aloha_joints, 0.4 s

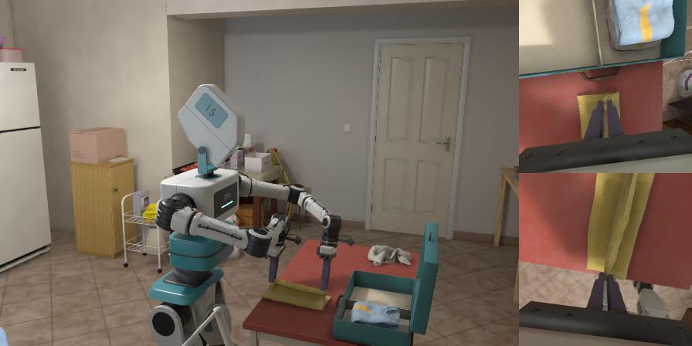R joints 75 -7 -95 90 82 -81 97, 285 140 74, -14 9 -99, 0 -100 -9, 8. L joints 76 37 -88 85 91 -73 47, 504 138 74, -3 -26 -96, 4 -96 26, 9. Torso joints 388. Base. Camera 880 -1538 895, -36 91 -21, 93 36 0
[1.318, 0.653, -1.536, 1.485, 1.592, -1.266, 0.826, 0.07, 1.302, -0.127, -1.657, 1.570, 1.428, -1.414, 1.695, 0.06, 0.388, 0.000, 0.000, 0.000]

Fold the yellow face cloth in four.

[1.233, 0.713, -1.515, 1.435, 1.622, -1.197, 0.695, 0.05, 1.231, -0.190, -1.683, 1.431, 1.403, -1.357, 1.626, 0.04, 0.388, 0.000, 0.000, 0.000]
